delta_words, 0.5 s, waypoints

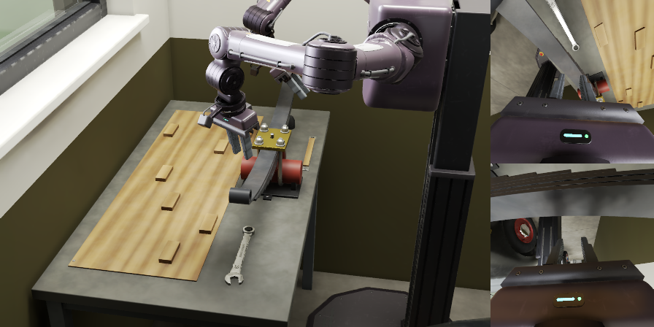R 173 792 1909, 63 75 -20, 30 0 95, 34. L -13 733 1411, 17 97 17, -70 0 72, 29. Base. Camera 988, 0 48 88, 100 1 0

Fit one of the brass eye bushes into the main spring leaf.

R left 4 down 1 away 1 tipaway 0 open 1 L left 4 down 2 away 1 tipaway 0 B587499501
